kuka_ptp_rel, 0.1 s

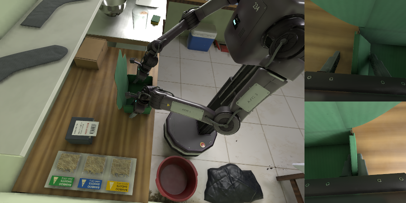R joints 37 16 -62 68 -33 -56 90, 572 -46 30, 42 -1 -91, -1 -100 1, 9. L joints 23 27 -39 77 -33 -53 70, 574 179 30, 42 0 -91, 0 -100 0, 70. Torso joints 878. Base. Camera 527 607 824, -8 -53 -85, -100 -1 10

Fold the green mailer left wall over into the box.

R: GRIP(5.8)
L: PTP_REL {A1 0.02, A2 -0.01, A3 0.06, A4 -0.09, A5 -0.03, A6 0.10, A7 -0.03}
L: GRIP(63.5)
